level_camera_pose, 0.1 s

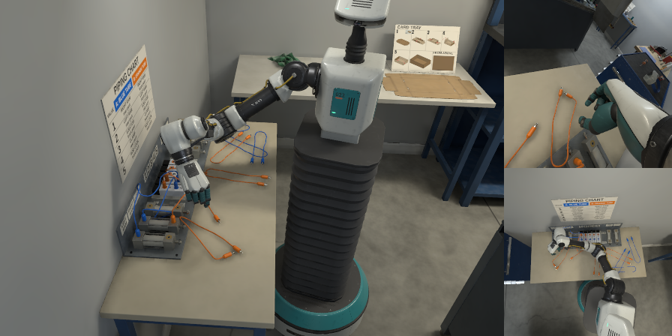R -140 819 886, 6 100 5, 52 1 -85, 13, tips 15 27 124, 15 67 126, 6 43 74, -10 41 66, -22 39 60. Base. Camera 1864, 1 61 79, 100 -2 0
R465705471506600505552501415013t500500500i500500500m500500500r500500500l500500500 B500500500

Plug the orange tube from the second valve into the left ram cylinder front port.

R466710477498600499572501431013m500500499
